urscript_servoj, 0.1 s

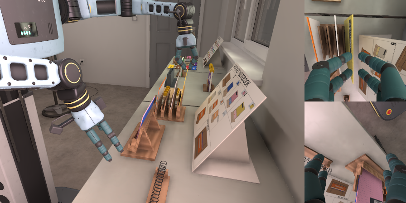R joints 73 56 -105 132 -131 57 127, 366 -105 111, 25 28 -93, -75 66 0, 112, tips 19 -66 131, 19 66 131, -19 66 131, -19 -66 131. L joints 99 55 -103 83 -88 78 28, 564 336 245, 14 0 -99, 99 0 14, 10, tips 19 13 131, 19 -13 131, -19 -13 131, -19 13 131. Torso joints 738. Base. Camera 603 -532 434, -20 90 -39, 97 23 1
servoj([1.2720, 0.9812, -1.8370, 2.2957, -2.2873, 0.9953, 2.2243]) # right
rq_move(0) # right
set_thumb([0.019, -0.066, 0.131]) # right
set_index([0.019, 0.066, 0.131]) # right
set_middle([-0.019, 0.066, 0.131]) # right
set_ring([-0.019, -0.066, 0.131]) # right
servoj([1.7343, 0.9671, -1.8048, 1.4500, -1.5364, 1.3594, 0.4829]) # left
rq_move(232) # left
set_thumb([0.019, 0.013, 0.131]) # left
set_index([0.019, -0.013, 0.131]) # left
set_middle([-0.019, -0.013, 0.131]) # left
set_ring([-0.019, 0.013, 0.131]) # left
set_torso([0.738])
set_base([0.000, 0.000, 0.0000])

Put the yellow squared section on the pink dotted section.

servoj([1.7105, 0.9663, -1.8123, 1.4486, -1.5461, 1.3308, 0.4846]) # left
rq_move(231) # left
set_ring([-0.019, 0.014, 0.131]) # left
